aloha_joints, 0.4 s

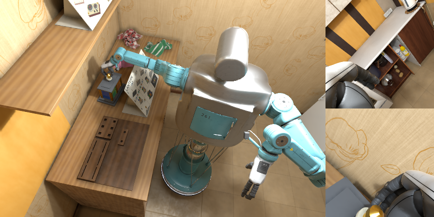R joints -47 20 92 79 51 -60 -3, -143 -748 205, 0 1 -100, 14 -99 -1, 23, tips 15 27 124, 23 65 125, 6 65 125. L joints 79 43 -50 137 66 -115 76, 376 171 473, 0 0 -100, -100 0 0, 96, tips 15 12 123, 21 -106 124, 4 -106 125. Torso joints 464. Base. Camera 722 -114 1271, -56 -14 -82, -33 94 7
[1.383, 0.749, -0.871, 2.396, 1.155, -2.008, 1.332, 1.00, 0.015, 0.012, 0.123, 0.021, -0.106, 0.124, 0.004, -0.106, 0.125, -0.823, 0.345, 1.603, 1.372, 0.888, -1.055, -0.060, 0.24, 0.015, 0.027, 0.124, 0.023, 0.065, 0.125, 0.006, 0.065, 0.125, 0.464, 0.000, 0.000, 0.000]

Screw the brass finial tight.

[1.387, 0.747, -0.869, 2.396, 1.159, -2.011, 1.334, 1.00, 0.015, 0.012, 0.123, 0.021, -0.106, 0.124, 0.004, -0.106, 0.125, -0.615, 0.404, 1.570, 1.484, 0.196, -1.391, 0.842, 0.09, 0.017, 0.042, 0.120, 0.023, 0.058, 0.123, 0.006, 0.057, 0.122, 0.463, 0.000, 0.000, 0.000]
